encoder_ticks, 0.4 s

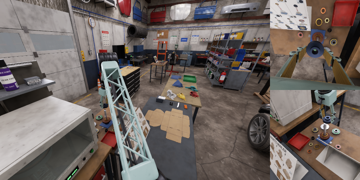R joints 45 57 70 11 46 -50, 776 -695 289, 19 0 -98, 5 100 0, 81. Torso joints 288. Camera 16 126 989, 36 -83 -43, -92 -40 0
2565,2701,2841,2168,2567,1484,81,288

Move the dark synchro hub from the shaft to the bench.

2574,2800,2651,2134,2630,1650,68,287
